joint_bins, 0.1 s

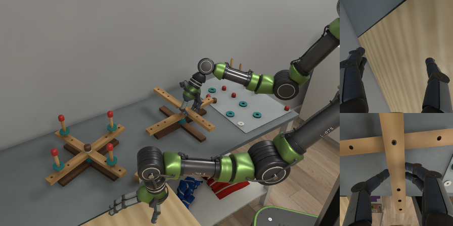R joints -3 21 83 29 -77 126, 640 -143 115, 4 -4 -100, -56 -83 1, 27, tips 0 -21 143, 12 23 147, -12 23 146. L joints 23 34 68 0 -110 0, 673 472 151, 49 20 -85, -78 -33 -53, 126, tips 0 75 145, 12 -74 147, -12 -74 147. Torso joints 673. Base. Camera 398 1017 1033, 22 -76 -62, -96 -29 1

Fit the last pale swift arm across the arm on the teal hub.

128 128 127 128 129 127 26 128 128 128 128 128 128 128 128 128 128 128 128 128 128 128 255 128 128 128 128 128 128 128 128 128 128 128 128 128
